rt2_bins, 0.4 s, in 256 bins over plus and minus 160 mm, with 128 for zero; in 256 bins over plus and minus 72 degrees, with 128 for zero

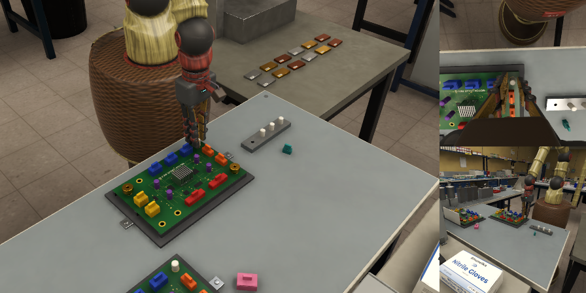R 367 -127 933, 0 0 -100, -1 100 0, 21. Base. Camera 994 -690 1610, -53 55 -65, 71 70 1

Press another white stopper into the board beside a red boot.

0 142 153 164 128 128 138 197 128 128 128
